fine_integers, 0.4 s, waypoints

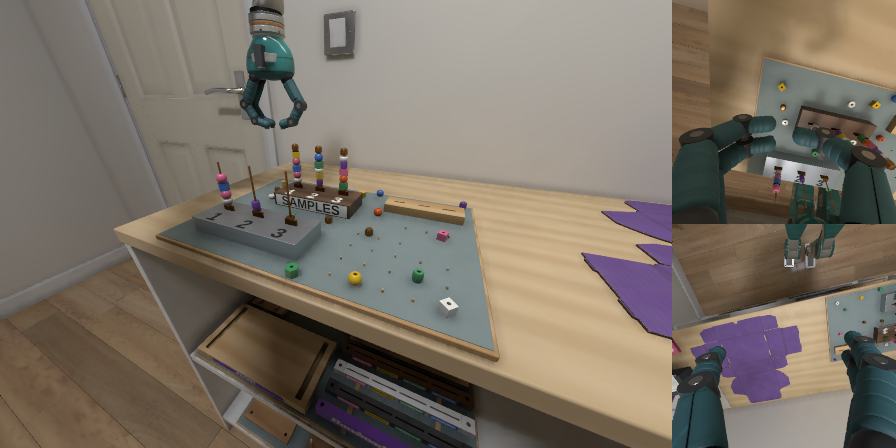R 371 -172 387, 0 0 -100, 0 100 0, 126, tips 0 -75 146, 12 74 147, -12 74 147. L 525 433 140, -2 2 -100, 33 -94 -3, 15, tips 0 17 129, 12 -16 130, -12 -15 130. Base. Head 34 29. Camera 178 51 192, 73 49 -48, 56 -83 0
37088,-17154,38737,-21,-31384,3,12610,0,-7491,14557,1151,7366,14673,-1152,7366,14673,52484,43293,14032,-30706,-5294,263,1548,0,1703,12908,1151,-1562,13010,-1152,-1546,13033,0,0,0,5929,5037

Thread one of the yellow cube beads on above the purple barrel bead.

37072,-17133,38757,-13,-31411,-10,12610,0,-7487,14560,1152,7360,14675,-1151,7360,14675,54317,44638,5998,-30880,-3152,60,1586,0,1711,12902,1151,-1571,13002,-1152,-1537,13041,1,0,1,5927,5030
